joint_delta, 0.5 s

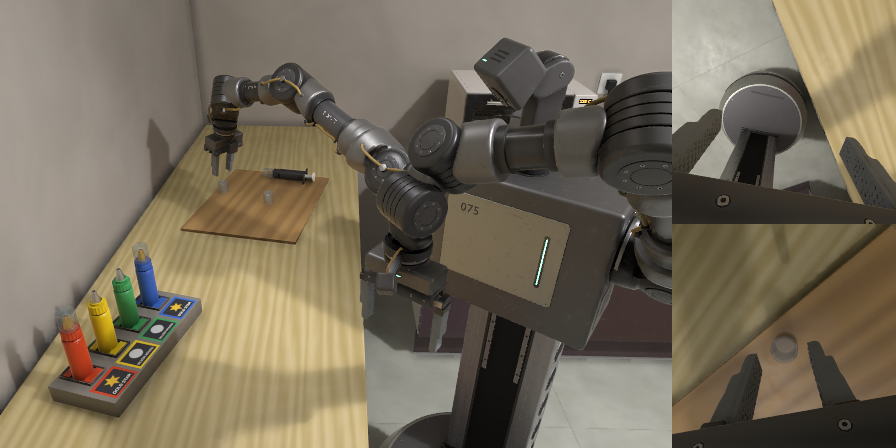R joints 39 116 -93 48 -49 40 -47, -25 -931 88, 0 -21 -98, -100 0 0, 44. L joints 138 -5 -105 105 -56 41 -154, 384 -46 214, 0 0 -100, 0 -100 0, 110. Torso joints 621. Base. Camera 938 256 742, -69 -53 -49, -62 79 1

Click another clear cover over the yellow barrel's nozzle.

R523492481504507483507500
